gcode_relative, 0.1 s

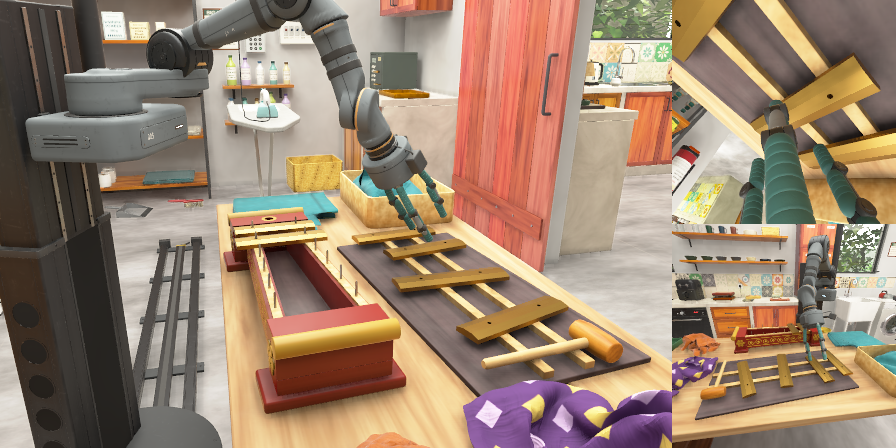R 698 98 83, 47 29 -84, -74 -38 -55, 69. Base. Camera 655 -974 440, -13 94 -32, 99 14 0

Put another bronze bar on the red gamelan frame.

G91 G1 X0.4 Y0.4 Z-0.2
